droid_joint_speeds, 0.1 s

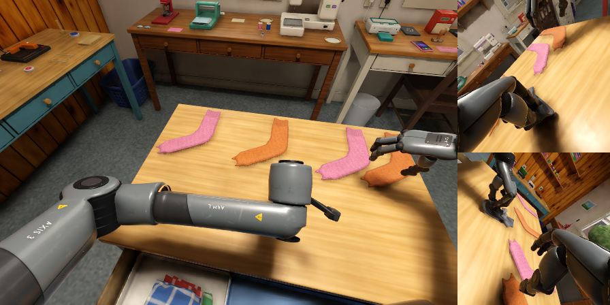R joints -6 33 43 117 77 -98 -54, 424 -477 236, 25 1 -97, 66 73 18, 66, tips 17 6 123, 27 88 125, 6 88 125, -13 41 67. L joints 60 11 -81 107 26 -79 70, 392 -217 165, -2 1 -100, -79 61 2, 1, tips 16 -36 125, 24 -54 126, 6 -53 124, -14 -42 57. Torso joints 591. Base. Head -7 49. Camera 128 -10 678, 65 -8 -75, -12 -99 0

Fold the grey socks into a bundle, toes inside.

[0.01, 0.01, 0.00, -0.01, 0.00, 0.00, 0.00, 0.31, 0.000, 0.000, 0.000, 0.000, 0.000, 0.000, 0.000, 0.000, 0.000, 0.000, 0.000, 0.000, 0.12, -0.13, 0.18, -0.16, 0.39, -0.21, -0.11, 1.00, 0.000, 0.000, 0.000, 0.000, 0.000, 0.000, 0.000, 0.000, 0.000, 0.000, 0.000, 0.000, -0.003, 0.000, 0.000, 0.00, 0.00, 0.00]
